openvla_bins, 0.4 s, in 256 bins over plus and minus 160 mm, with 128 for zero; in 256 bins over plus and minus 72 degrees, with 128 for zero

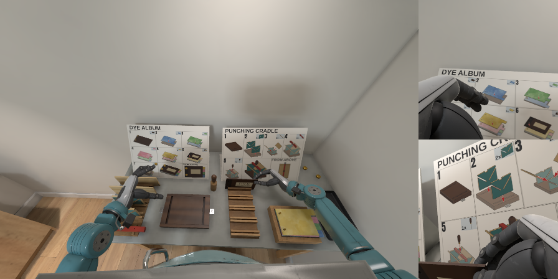R 227 198 670, -87 33 38, 3 -71 70, 0, tips 15 40 124, 24 54 125, 6 54 125. L -202 159 525, 58 7 81, 42 82 -38, 96, tips 15 12 123, 21 -106 124, 4 -106 125. Base. Camera 717, 0 -70 -72

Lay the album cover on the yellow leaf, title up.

136 109 99 124 129 128 0 128 128 128 128 127 128 128 127 128 128 128 128 128 128 128 255 128 128 128 128 128 128 128 128 128 128 128 128
